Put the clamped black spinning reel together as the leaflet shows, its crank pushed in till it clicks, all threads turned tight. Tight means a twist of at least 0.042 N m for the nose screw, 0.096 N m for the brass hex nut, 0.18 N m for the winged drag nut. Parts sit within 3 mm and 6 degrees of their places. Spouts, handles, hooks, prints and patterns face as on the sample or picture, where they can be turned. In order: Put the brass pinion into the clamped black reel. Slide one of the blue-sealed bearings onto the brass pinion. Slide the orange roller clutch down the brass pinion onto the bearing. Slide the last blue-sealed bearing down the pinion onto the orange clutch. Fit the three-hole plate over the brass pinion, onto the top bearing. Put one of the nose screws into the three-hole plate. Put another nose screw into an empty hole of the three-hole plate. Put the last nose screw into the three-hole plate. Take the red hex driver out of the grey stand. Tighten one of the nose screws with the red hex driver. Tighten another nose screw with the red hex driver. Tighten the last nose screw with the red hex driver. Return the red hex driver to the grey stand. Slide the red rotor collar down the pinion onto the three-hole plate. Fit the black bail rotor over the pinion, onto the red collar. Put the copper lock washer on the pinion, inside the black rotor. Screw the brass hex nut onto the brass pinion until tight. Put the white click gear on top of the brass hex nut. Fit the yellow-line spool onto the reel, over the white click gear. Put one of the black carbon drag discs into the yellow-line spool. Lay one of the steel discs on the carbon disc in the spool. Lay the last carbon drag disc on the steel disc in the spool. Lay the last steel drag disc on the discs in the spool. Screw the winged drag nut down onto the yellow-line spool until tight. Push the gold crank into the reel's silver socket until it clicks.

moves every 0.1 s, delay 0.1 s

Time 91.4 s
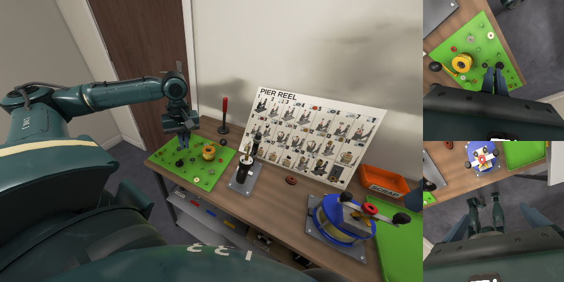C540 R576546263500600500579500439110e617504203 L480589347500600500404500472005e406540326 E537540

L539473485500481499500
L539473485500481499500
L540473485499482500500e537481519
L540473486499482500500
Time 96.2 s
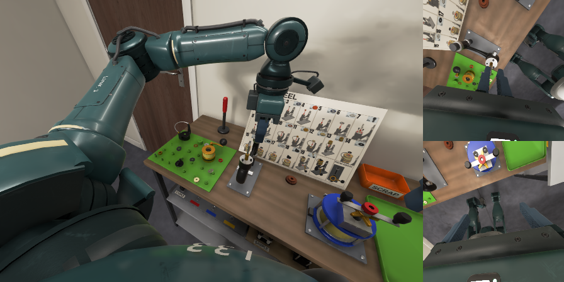C540 R576546263500600500579500439110e617504203 L533562327501600501472501404016e460518343 E537540

L460492516
L454501519
L454510519
L457518518e456516492
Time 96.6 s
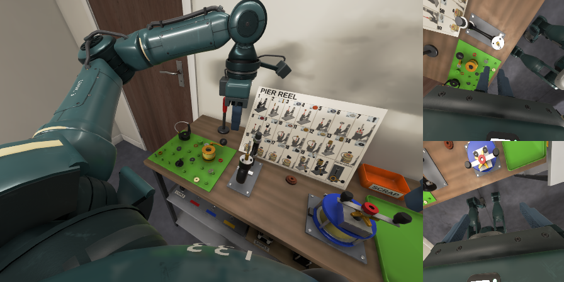C540 R576546263500600500579500439110e617504202 L516559334501600500472500404018e445520342 E537540

L459522517e458515489
L459524517
L460525516
R500500500 L460526516500500501500
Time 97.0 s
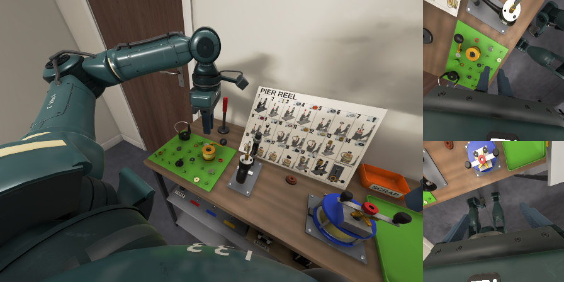C540 R576546263500600500579500439110e617504202 L497569342501600500472500404018e425528337 E537540

L460525516
L460525517
L460525517
L460525516
